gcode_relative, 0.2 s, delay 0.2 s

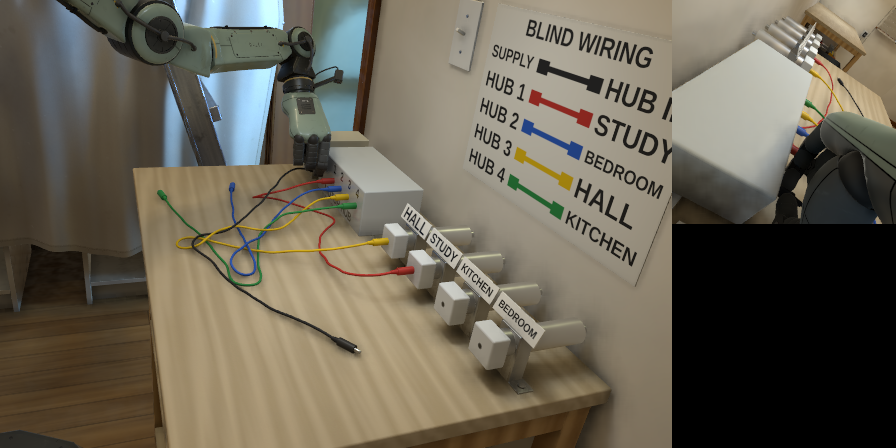R 691 191 883, 6 4 -100, -6 -100 -4, 0, tips 20 45 128, 25 68 130, 8 54 75, -14 51 68. Base. Camera 314 -866 1315, 35 83 -44, 94 -34 11

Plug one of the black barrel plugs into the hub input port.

G91 G1 X-3.3 Y-2.6 Z0.1 A0.0 B0.0 C0.0 S0.2
